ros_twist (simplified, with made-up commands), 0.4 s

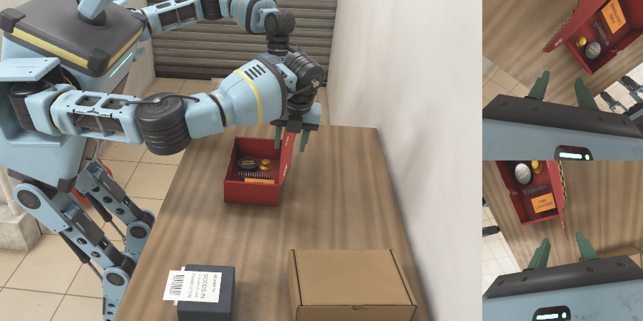R 626 -160 241, -6 18 -98, 100 -2 -7, 50. L 573 184 217, -1 -15 -99, -82 -57 9, 50. Base. Camera 605 -1029 799, -9 81 -58, 99 12 1

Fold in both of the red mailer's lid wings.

right_twist: {linear: {x: 0.000, y: 0.000, z: 0.000}, angular: {x: 0.00, y: 0.00, z: 0.00}}
right_gripper: {position: 0.050}
left_twist: {linear: {x: 0.061, y: -0.031, z: 0.041}, angular: {x: -0.05, y: -0.06, z: -0.66}}
left_gripper: {position: 0.050}
cmd_vel: {linear: {x: 0.000, y: 0.000}, angular: {z: 0.000}}
